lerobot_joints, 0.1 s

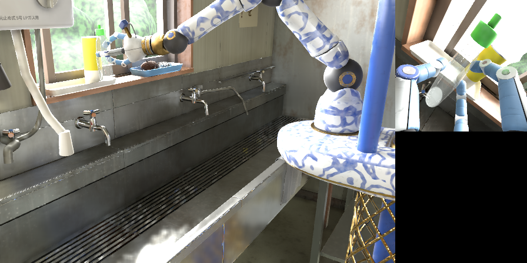R joints -28 36 8 88 39 -32 49, 730 349 588, 95 26 -16, 28 -96 8, 38, tips 0 -32 147, 20 12 145, -23 13 145. Torso joints 588. Camera -205 1181 716, 54 -78 -31, -82 -57 0
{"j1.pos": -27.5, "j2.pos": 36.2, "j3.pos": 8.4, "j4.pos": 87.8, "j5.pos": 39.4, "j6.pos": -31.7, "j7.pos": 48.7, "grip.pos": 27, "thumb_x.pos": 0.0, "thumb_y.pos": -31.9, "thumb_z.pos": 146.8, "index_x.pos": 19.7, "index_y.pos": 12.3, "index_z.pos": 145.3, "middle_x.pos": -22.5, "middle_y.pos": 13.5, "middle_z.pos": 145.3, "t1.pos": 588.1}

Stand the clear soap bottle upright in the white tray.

{"j1.pos": -23.0, "j2.pos": 43.0, "j3.pos": 12.6, "j4.pos": 75.2, "j5.pos": 27.3, "j6.pos": -23.6, "j7.pos": 53.3, "grip.pos": 16, "thumb_x.pos": 0.0, "thumb_y.pos": -13.7, "thumb_z.pos": 139.9, "index_x.pos": 19.3, "index_y.pos": 1.6, "index_z.pos": 143.2, "middle_x.pos": -18.4, "middle_y.pos": 1.0, "middle_z.pos": 142.0, "t1.pos": 588.1}
